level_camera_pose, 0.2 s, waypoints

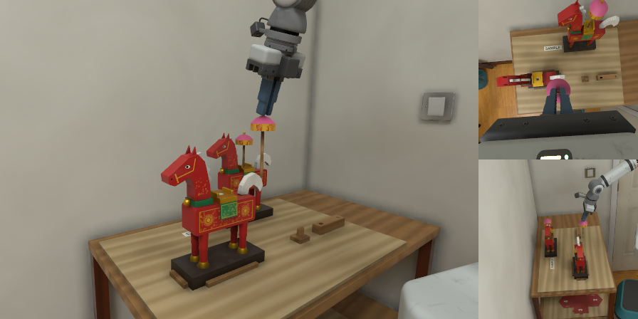R 53 2 643, -19 94 27, 78 -3 62, 7. Camera 1177, 0 17 99, 100 -2 0
R513501411481594527578497562007

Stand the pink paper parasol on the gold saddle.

R502499404481594528577497563007
